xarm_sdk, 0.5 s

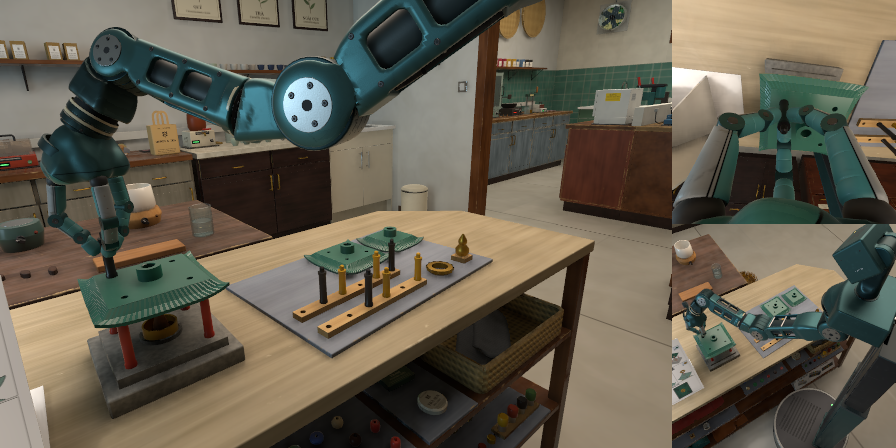R 670 88 180, 0 0 -100, -78 -62 0, 9, tips 0 -13 151, 11 6 152, -11 6 152. Base. Camera 164 429 360, 40 -87 -30, -91 -40 -4
arm.set_servo_cartesian([670.3, 88.4, 179.6, 180.0, 0.1, -51.6])
arm.set_gripper_position(50)
arm.move_thumb(0.0, -12.8, 151.5)
arm.move_index(10.9, 6.3, 151.7)
arm.move_middle(-10.9, 6.3, 152.2)
base.move(0.0, 0.0, 0.0)

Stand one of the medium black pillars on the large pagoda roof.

arm.set_servo_cartesian([670.3, 88.4, 179.5, 180.0, 0.1, -51.6])
arm.set_gripper_position(197)
arm.move_thumb(0.0, -25.5, 151.9)
arm.move_index(22.1, 12.9, 152.1)
arm.move_middle(-23.1, 13.6, 152.5)
base.move(-0.2, 0.0, 0.0)
